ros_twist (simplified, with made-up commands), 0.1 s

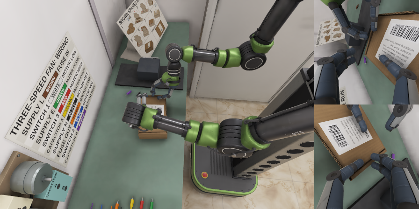R 513 -91 942, 57 32 -76, 81 -36 46, 16, tips 0 -16 144, 12 17 146, -12 18 146. L 562 -23 968, 7 -86 -51, -22 48 -85, 54, tips 0 38 146, 12 -33 146, -12 -33 147. Base. Camera 425 430 1706, 9 -52 -85, -99 -12 -4

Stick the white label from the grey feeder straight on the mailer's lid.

right_twist: {linear: {x: 0.003, y: -0.003, z: -0.002}, angular: {x: 0.00, y: 0.00, z: 0.00}}
right_gripper: {position: 0.051}
right_thumb: {thumb_x: 0.000, thumb_y: 0.000, thumb_z: 0.000}
right_index: {index_x: 0.000, index_y: 0.000, index_z: 0.000}
right_middle: {middle_x: 0.000, middle_y: 0.000, middle_z: 0.000}
left_twist: {linear: {x: -0.125, y: -0.018, z: -0.004}, angular: {x: 0.00, y: 0.00, z: 0.00}}
left_gripper: {position: 0.064}
left_thumb: {thumb_x: 0.000, thumb_y: -0.012, thumb_z: -0.001}
left_index: {index_x: 0.000, index_y: 0.000, index_z: 0.000}
left_middle: {middle_x: 0.000, middle_y: 0.000, middle_z: 0.000}
cmd_vel: {linear: {x: 0.000, y: 0.000}, angular: {z: 0.00}}
